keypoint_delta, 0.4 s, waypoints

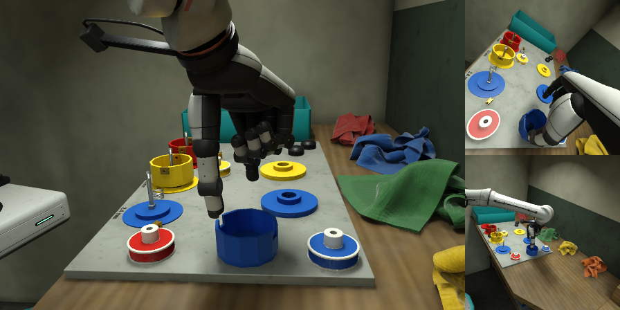R -6 190 467, 2 100 0, 44 -1 90, 65, tips 21 7 177, 21 125 178, 9 62 105, -14 57 94, -30 56 84. Base. Camera 1095, -2 30 95, 100 5 0

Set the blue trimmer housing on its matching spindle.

R514513477492500501497501499t500500500i500500500m499500500r500500500l500500500 B500500500
